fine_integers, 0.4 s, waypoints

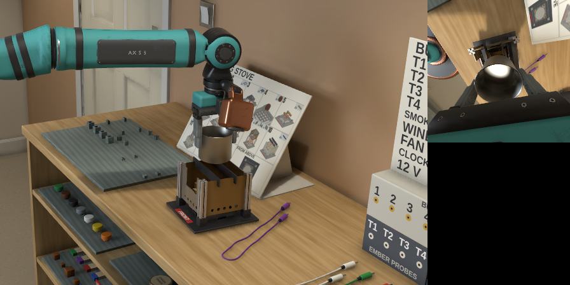R 566 -366 197, 1 0 -100, 90 -43 0, 82. Base. Camera -669 -1296 795, 74 56 -36, 62 -79 4
56632,-36567,19747,26602,16704,90,8196,0,0,0

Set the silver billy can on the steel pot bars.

56632,-36529,17809,26469,16783,62,7038,15,4,0
